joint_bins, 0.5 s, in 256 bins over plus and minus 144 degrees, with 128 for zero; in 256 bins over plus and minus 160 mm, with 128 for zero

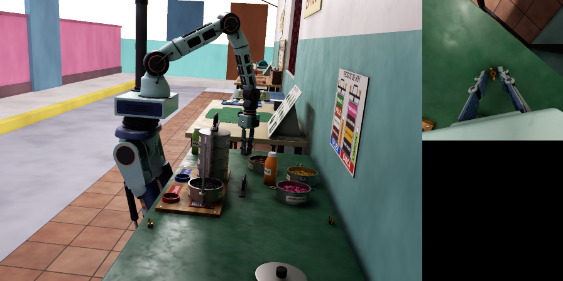R joints -20 54 7 106 -16 21 -102, 443 200 26, -1 0 -100, 63 78 -1, 31. Torso joints 422. Base. Camera 496 -1684 548, -12 96 -25, 99 14 5

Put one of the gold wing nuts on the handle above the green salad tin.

128 128 128 128 128 128 128 0 128 128 128 128
